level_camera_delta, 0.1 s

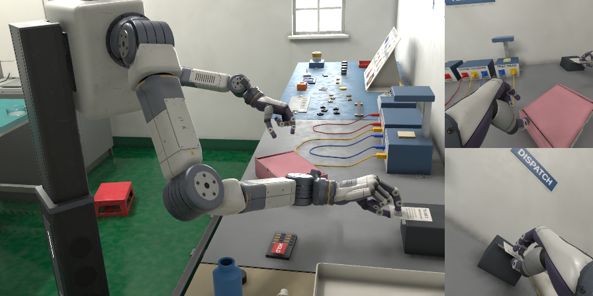R 367 573 1048, 74 65 -19, 63 -76 -16, 13, tips 15 33 124, 24 61 125, 6 61 125, -10 40 66, -21 39 59. L 165 528 1518, 14 81 -57, -99 16 -1, 28, tips 15 -17 125, 15 -77 126, 6 -43 74, -10 -40 66, -22 -39 60. Base. Camera 657, -2 35 94, 100 6 0

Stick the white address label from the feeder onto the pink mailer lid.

R501499500500500500495t500499500i500501500m501500500r500500501l500500501 L500500500t500500500i500500500m500500500r500500500l500500500 B500500500
